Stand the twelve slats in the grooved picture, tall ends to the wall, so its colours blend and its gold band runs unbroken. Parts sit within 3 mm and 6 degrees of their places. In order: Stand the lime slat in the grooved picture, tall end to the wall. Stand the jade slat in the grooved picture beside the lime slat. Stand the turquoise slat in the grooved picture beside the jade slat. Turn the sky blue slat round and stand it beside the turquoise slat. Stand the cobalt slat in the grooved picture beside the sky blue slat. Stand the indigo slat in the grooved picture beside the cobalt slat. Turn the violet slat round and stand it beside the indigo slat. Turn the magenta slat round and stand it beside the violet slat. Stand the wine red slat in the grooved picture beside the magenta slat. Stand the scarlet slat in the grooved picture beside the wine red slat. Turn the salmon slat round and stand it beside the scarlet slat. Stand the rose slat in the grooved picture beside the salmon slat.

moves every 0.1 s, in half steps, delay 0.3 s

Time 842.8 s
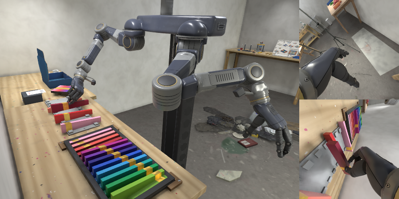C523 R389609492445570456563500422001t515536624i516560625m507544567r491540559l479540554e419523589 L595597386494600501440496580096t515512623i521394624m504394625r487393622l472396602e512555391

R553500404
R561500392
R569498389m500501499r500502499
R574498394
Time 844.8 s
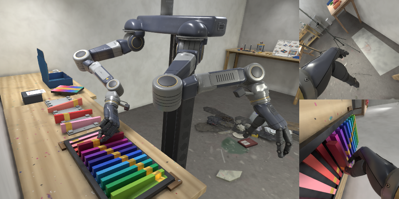C523 R451617417445571455563500423002t515536624i516560625m507545563r490543556l478542551e408557512 L595597386494600501440496580096t515512623i521394624m504394625r487393622l472396602e512555391

hold
hold
hold
hold
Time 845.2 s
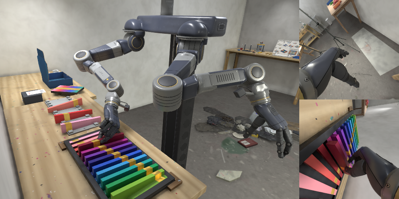C523 R451618417445571455563500423002t515536624i516560625m507545563r490543556l478542551e408558512 L595597386494600501440496580096t515512623i521394624m504394625r487393622l472396602e512555391

hold
hold
R498498504
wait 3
R501498503501500503500
R503500504501502503500
R503502504502502501500
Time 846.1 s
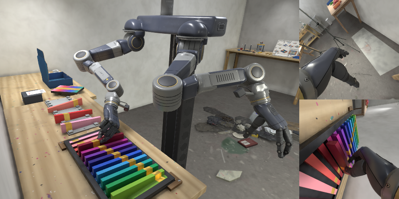C523 R450618417445571455563500423002t515536624i516560625m507545563r490543556l478542551e408558513 L595597386494600501440496580096t515512623i521394624m504394625r487393622l472396602e512555391

R501502503
R499504502
R501508503
R501510503
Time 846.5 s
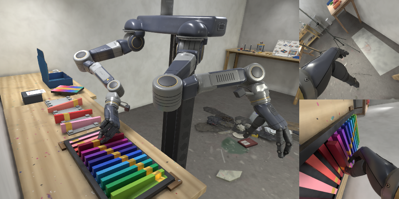C523 R451618417444571456563501422002t515536624i516560625m507545563r490543556l478542551e409557511 L595597386494600501440496580096t515512623i521394624m504394625r487393622l472396602e512555391

R501510503
R501510503
hold
R499498502
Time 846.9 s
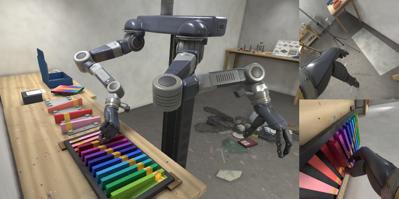C523 R451620417444571456563501422002t515536624i516560625m507545563r490543556l478542551e409559512 L595597386494600501440496580096t515512623i521394624m504394625r487393622l472396602e512555391

hold
hold
hold
hold
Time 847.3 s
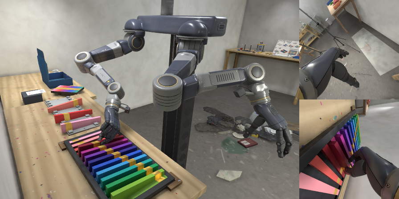C523 R451620417444571456563501422002t515536624i516560625m507545563r490543556l478542551e409559512 L595597386494600501440496580096t515512623i521394624m504394625r487393622l472396602e512555391

hold
R499488502
R501478503
R501482503503500495500
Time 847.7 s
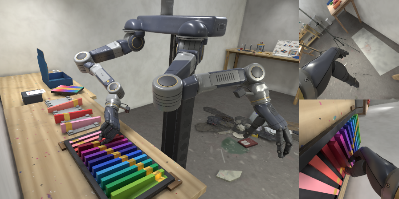C523 R451620417444571456563501422002t515536624i516560625m507545563r490543556l478542551e409559512 L595597386494600501440496580096t515512623i521394624m504394625r487393622l472396602e512555391

R498492504505502491500
R498496504502502492500
hold
R501500503t502512496
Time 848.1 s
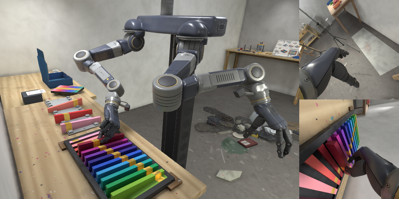C523 R451618417445572457563501422002t515536624i516560625m507545563r490543556l478542551e408557511 L595597386494600501440496580096t515512623i521394624m504394625r487393622l472396602e512555391

hold
hold
hold
R501500503499498502500
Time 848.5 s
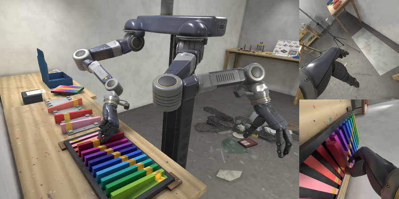C523 R450618417448574458562500422002t515536624i516560625m507545563r490543556l478542551e408556512 L595597386494600501440496580096t515512623i521394624m504394625r487393622l472396602e512555391

R502502501499498506500
R502504501499498506500
R503506504
R501506503
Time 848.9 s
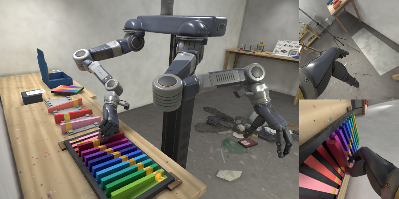C523 R451618417448574458563500422002t515536624i516560625m507545563r490543556l478542551e408556512 L595597386494600501440496580096t515512623i521394624m504394625r487393622l472396602e512555391

R499508502
R501510503
R501510503
R501510503
